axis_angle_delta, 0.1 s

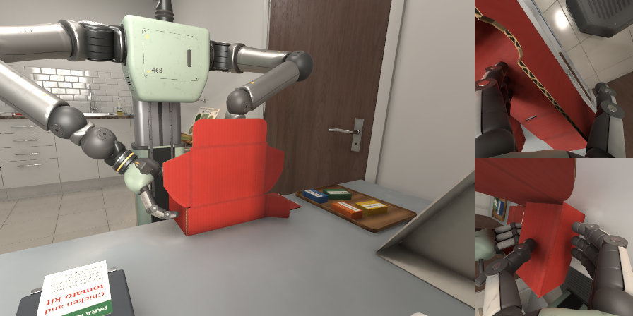R 481 -100 888, 34 70 -63, 31 -72 -63, 54, tips 0 -37 145, 23 35 147, 0 35 147, -23 35 147. L 421 81 829, 8 -6 -99, -76 64 -10, 126, tips 0 76 145, 23 -74 146, 0 -74 146, -23 -74 147. Base. Camera 1074 -290 1146, -83 50 -22, 51 86 3

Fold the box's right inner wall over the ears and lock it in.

right position: 0.3 0.5 -0.8; rotation: -0.90 -0.02 -0.44 10.1; gripper: 5.1; thumb: 0.0 0.4 -0.1; index: 0.0 -0.2 0.0; middle: 0.0 -0.2 0.0; ring: 0.0 -0.2 0.0
left position: -0.5 0.4 -1.8; rotation: 0.62 0.77 -0.18 6.2; gripper: 11.7; thumb: 0.0 0.0 0.0; index: 0.0 2.0 0.6; middle: 0.0 1.5 0.5; ring: 0.0 -0.1 0.0
base: 0.0 0.0 0.0
